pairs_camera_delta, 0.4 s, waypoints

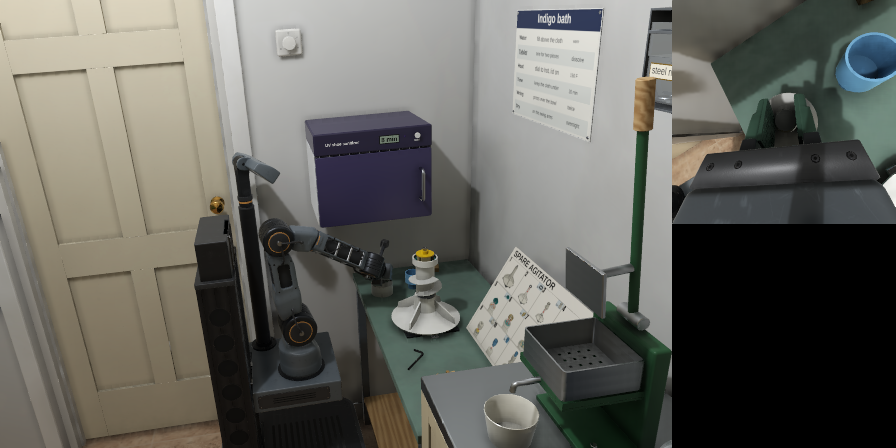R 164 186 1987, 25 28 93, 96 4 -27, 26. Base. Camera 963, -6 -93 -36

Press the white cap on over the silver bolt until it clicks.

position x=+28 y=-66 z=-119 rotation rx=+1.6 ry=+12.0 rz=+4.0 grip=-26 | base forward=+0 left=+0 turn_left=+0.0
